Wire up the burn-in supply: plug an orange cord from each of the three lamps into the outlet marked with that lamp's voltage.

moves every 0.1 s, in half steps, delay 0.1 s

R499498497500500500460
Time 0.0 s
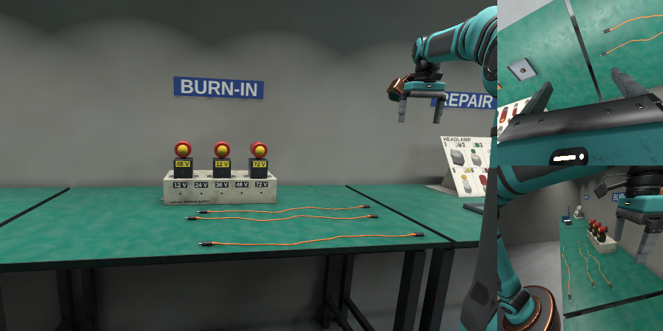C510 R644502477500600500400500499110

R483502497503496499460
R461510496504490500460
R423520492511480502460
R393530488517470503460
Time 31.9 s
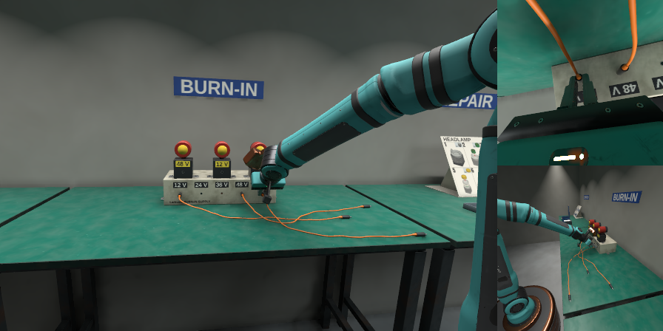C510 R514572489488564576401500484011

R502498501
R501498494
hold
hold
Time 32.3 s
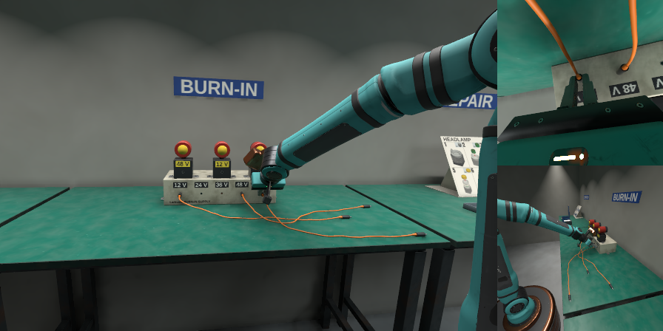C510 R514572489488563577401500485011

R503496495500500500514
hold
hold
hold
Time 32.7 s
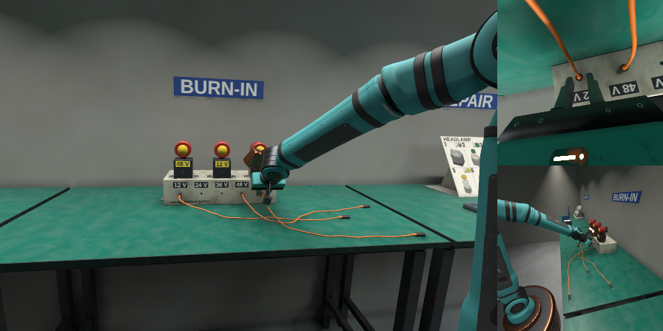C510 R514572488488563577401500485025

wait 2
R511482481500504500500
R523466465500512500500
R552452447502532501500
R579456444502552501500
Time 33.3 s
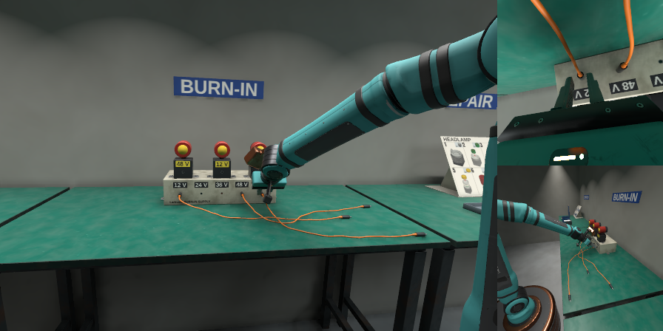C510 R516568484492563577401500489025

R601466446503566499500
R612474452503572499500
R617484455504576498500
R619488459504578498500
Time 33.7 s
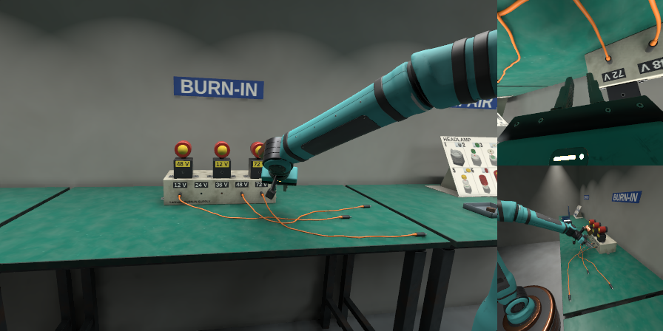C510 R534563475522562575404499528025

R621494460502578497500
R622498462502578497500
R619502463503580495500
R618504465503580495500
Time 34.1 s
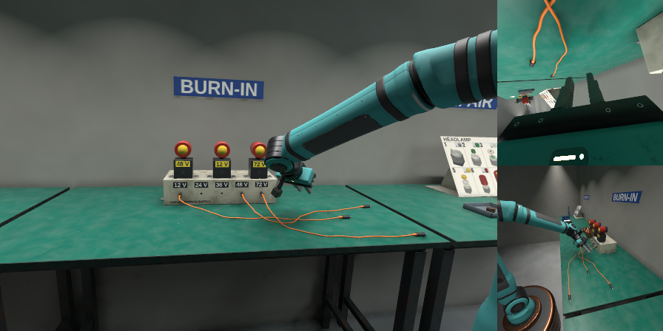C510 R556562468555561558428499569025

R614510467501580494500
R609518469500578496500
R587528474499566495500
R564532482500552496500
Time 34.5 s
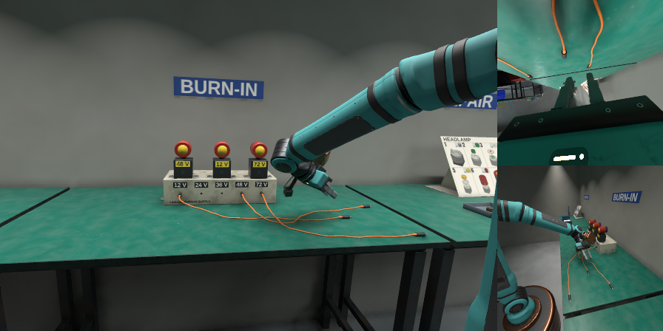C510 R577565461578559522473499596025

R536524491500530496500
R516512496499514497500
hold
hold
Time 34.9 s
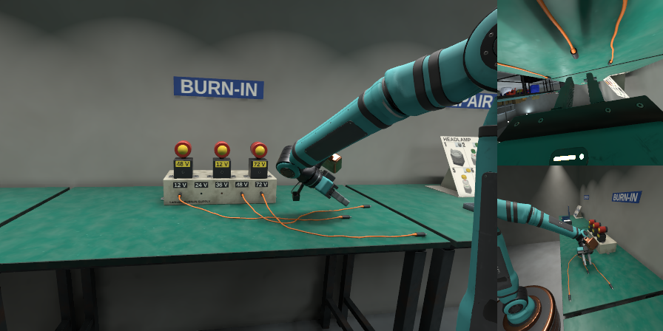C510 R582569460581557511486500599025

hold
R504522500
R507544500
R508556498500502500500
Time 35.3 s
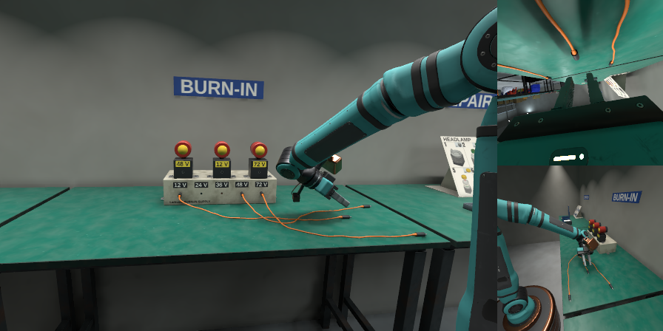C510 R582574461581557511486500599025

R506550497
R504536498
R503526499
R501514498
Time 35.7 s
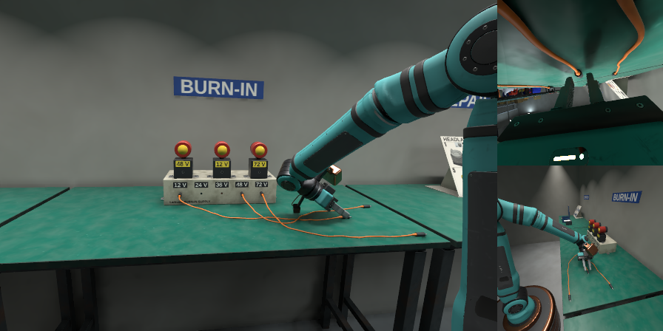C510 R583580461581557510487500599025

hold
hold
hold
R501498498502500501475
hold
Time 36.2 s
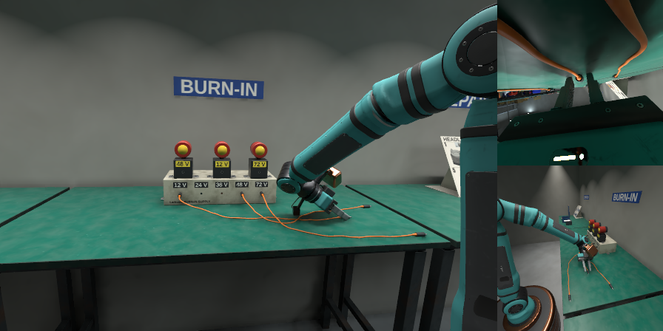C510 R583581460581557510487500599015

hold
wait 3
R491476499500494500500
R474456501500488500500
R442440503500472500500
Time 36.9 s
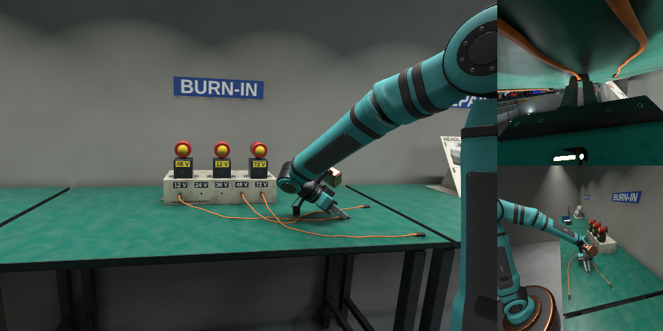C510 R582579461581557512485500599011

R413440507500458500500
R386442509500448500500
R371450510500444500500
R366456512499442502500
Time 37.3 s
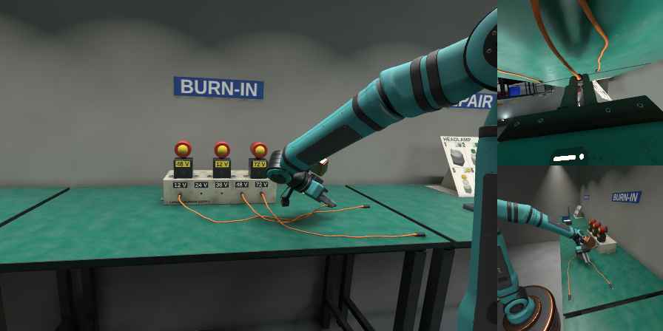C510 R565569462576557532461500592011

R364462511501442503500
R361464511501442503500
R359466510501442503500
R358468512499442502500
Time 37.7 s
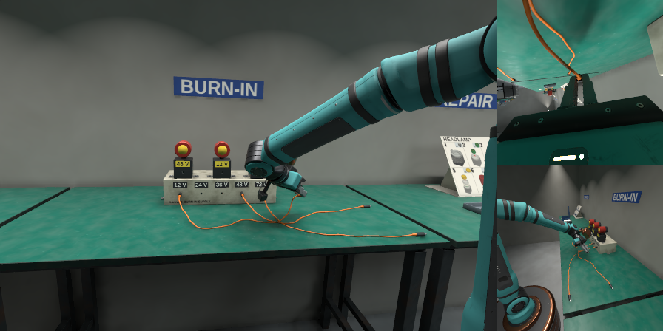C510 R537561465557557559428501569011

R360468513501442503500
R359470515502440501500
R359472515502440501500
R360472518499440502500
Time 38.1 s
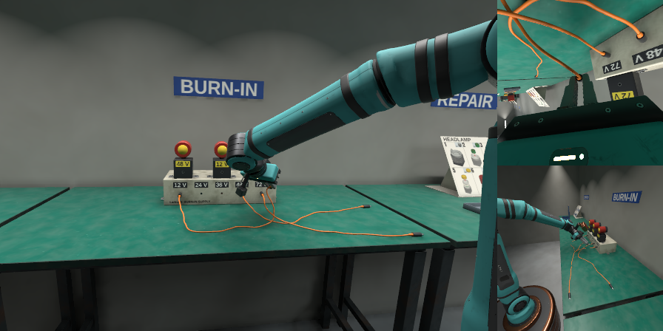C510 R514557467536557574410501543011

R362474521499438502500
R368474527501438503500
R378478531501440503500
R403484536501450503500
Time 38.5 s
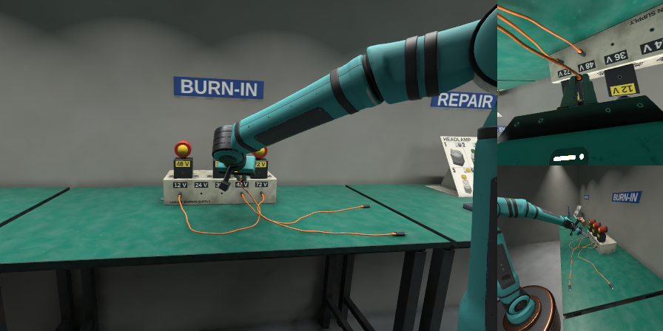C510 R489553471506557582400501507011

R434492538501462503500
R466496526501476503500
hold
hold
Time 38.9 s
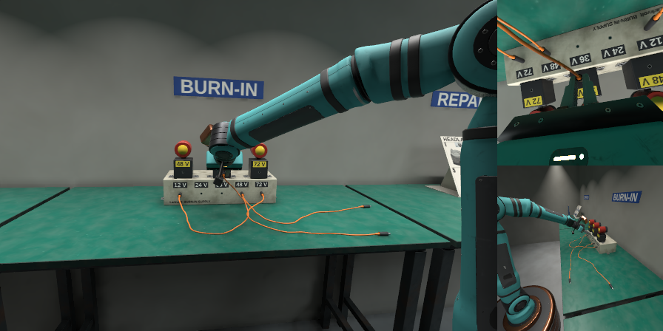C510 R478552477488557581401500485011

R503496499
hold
R502498501
R499498506
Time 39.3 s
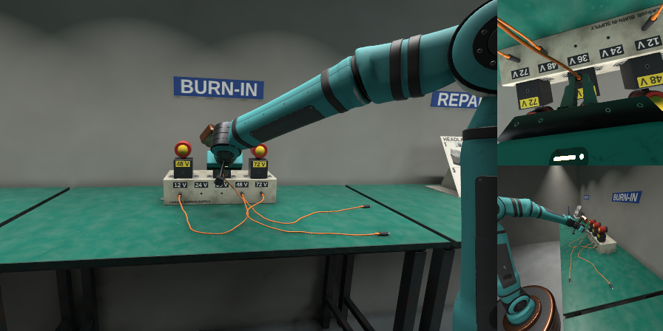C510 R478551478487557581401500485011

R497498512
R497498517
R498496515502500501500
R500496512
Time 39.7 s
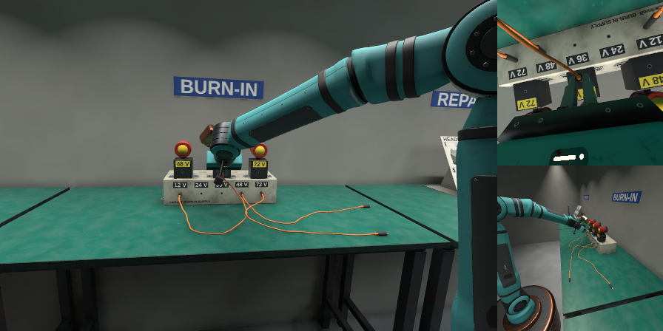C510 R477552480487558581401500485011

R500494512
R499496513
R500496516
R499496518
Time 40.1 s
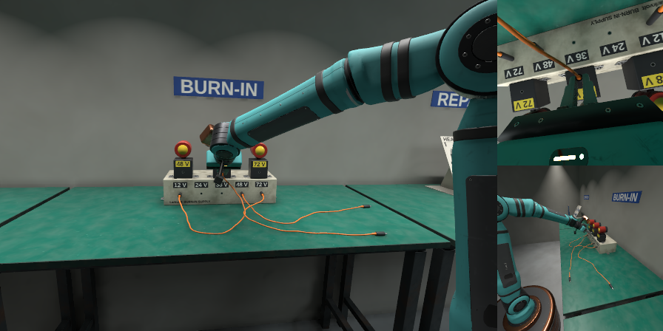C510 R477552482488558581401500485011

R498496520
R499498518
hold
hold
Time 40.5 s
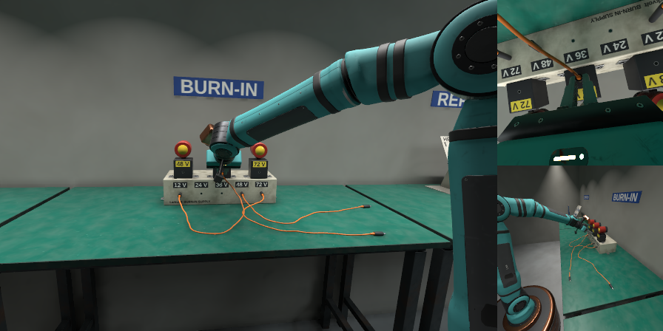C510 R477552483487558581401500485011

R501498503
R502498497
R503498495
hold
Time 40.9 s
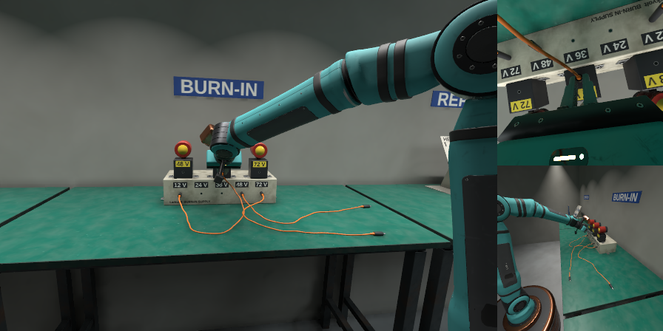C510 R477552483487557581401500484011

hold
R502496497500502500514
hold
R502496497
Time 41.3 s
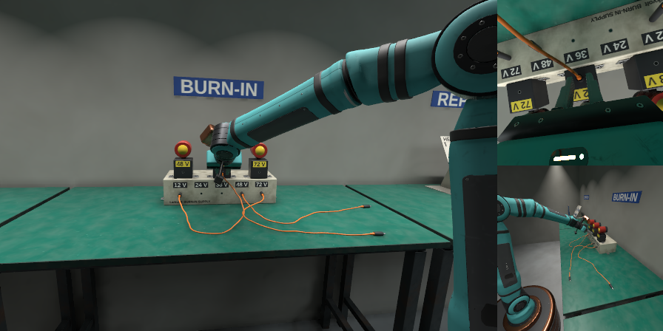C510 R477552483487557581401500485025

hold
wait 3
R515484483500502500500
R535472465500506500500
R571466446500518500500
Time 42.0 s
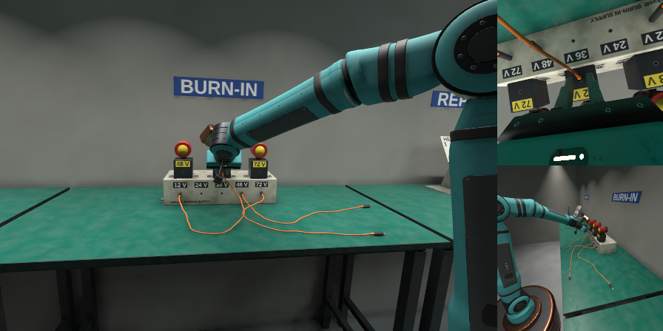C510 R479550481489557581401500487025

R604474438500530500500
R628486440500538500500
R641496441500540500500
R648502445498542499500
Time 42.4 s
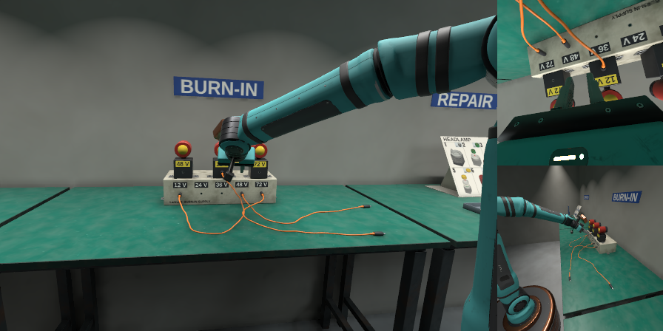C510 R496547471503557582400499504025

R649506448498542499500
R649510451499542497500
R651512452499542497500
R651512452499542497500
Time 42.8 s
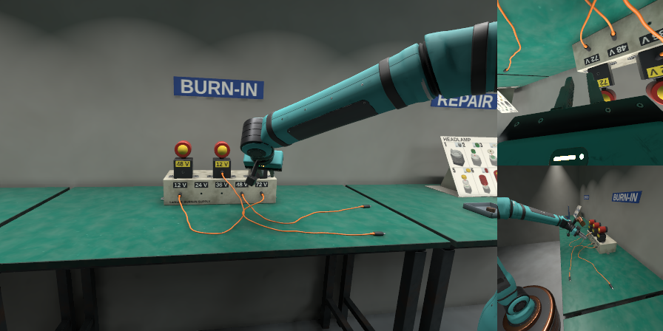C510 R526549461526557578405500531025

R651514452500542500500
R652516454500542500500
R652516454500542500500
R651518456498542499500
